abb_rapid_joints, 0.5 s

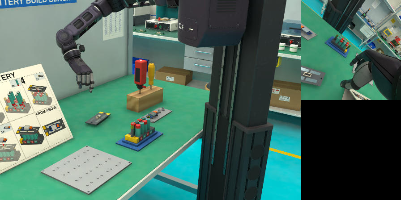R joints 73 68 -107 82 127 -69 -120, 364 -329 171, 1 0 -100, -44 90 0, 31, tips 13 10 105, 13 70 106, 6 36 62, -8 34 55, -18 33 50. Torso joints 834. Base. Camera 656 927 605, -39 -85 -35, -92 40 3
MoveAbsJ [72.9,68.4,-107.4,82.2,127.0,-69.2,-119.7], vmax, fine, tool0;
g_MoveTo 30.6;
Set_thumb [12.9,9.8,104.7];
Set_index [12.9,69.9,106.0];
Set_middle [5.7,36.2,61.9];
Set_ring [-8.0,34.3,55.3];
Set_little [-17.9,32.9,49.9];
Set_torso [834.4];
Set_base [0.0,0.0,0.0];

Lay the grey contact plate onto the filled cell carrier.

MoveAbsJ [64.4,62.5,-108.1,71.7,122.6,-72.8,-139.7], vmax, fine, tool0;
g_MoveTo 45.0;
Set_thumb [13.0,0.3,104.3];
Set_index [13.0,78.6,105.6];
Set_middle [5.6,36.3,61.2];
Set_ring [-8.0,34.3,54.9];
Set_little [-17.9,32.9,49.3];
